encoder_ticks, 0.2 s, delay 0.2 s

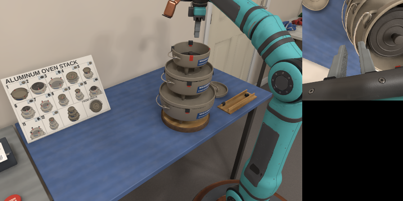R joints 41 -6 80 0 105 -61, 441 -326 401, 0 0 -100, -35 94 0, 21. Camera 154 708 762, 37 -74 -57, -90 -44 -1
2511,1980,2964,2050,3248,1354,21

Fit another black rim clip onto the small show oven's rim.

2662,1981,3020,2047,3189,1171,14
